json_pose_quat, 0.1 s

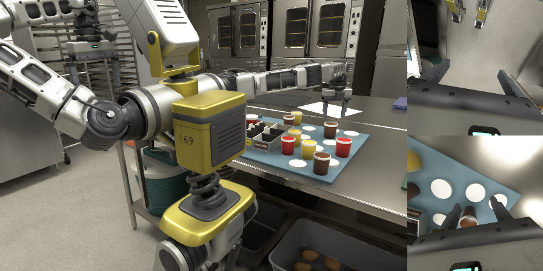R -139 -754 94, -1 0 -100, -78 -62 0, 67. L 256 114 347, 0 0 -100, 0 100 0, 110. Base. Camera -481 468 465, 64 -68 -36, -74 -67 -6
{"right": {"position": [-0.139, -0.754, 0.094], "rotation": [0.000, 0.900, -0.435, -0.003], "gripper": 0.067}, "left": {"position": [0.256, 0.114, 0.347], "rotation": [0.000, -0.001, 1.000, -0.001], "gripper": 0.110}, "base": [0.000, 0.000, 0.000]}

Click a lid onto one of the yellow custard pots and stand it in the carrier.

{"right": {"position": [-0.138, -0.757, 0.063]}}
